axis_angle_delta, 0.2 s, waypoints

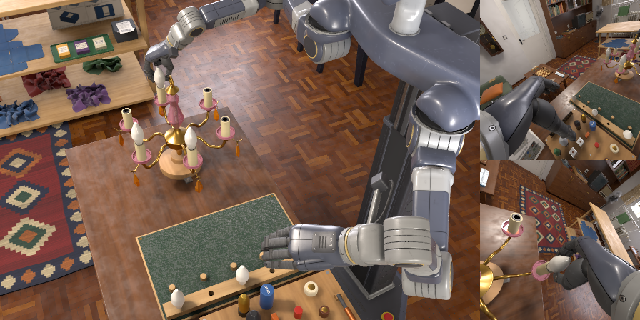R 454 -552 236, -1 -2 -100, 78 -63 0, 20, tips 11 29 123, 24 67 125, 5 61 123, -11 43 56, -22 42 51. L 486 307 433, -7 -41 -91, -85 50 -16, 96, tips 15 12 123, 21 -106 124, 4 -106 125, -13 -107 122, -28 -104 102. Base. Camera 830 738 1217, -32 -62 -72, -89 45 0

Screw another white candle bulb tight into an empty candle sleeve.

right position: 0.3 0.6 0.3; rotation: 0.97 -0.20 0.11 0.3; gripper: 2.3; thumb: 0.0 -0.2 0.0; index: 0.0 0.2 0.0; middle: 0.1 0.2 0.0; ring: 0.0 0.0 0.0; little: 0.1 -0.1 0.0
left position: 0.0 0.1 -0.1; rotation: -0.99 0.12 -0.04 0.2
base: 0.0 0.0 0.0
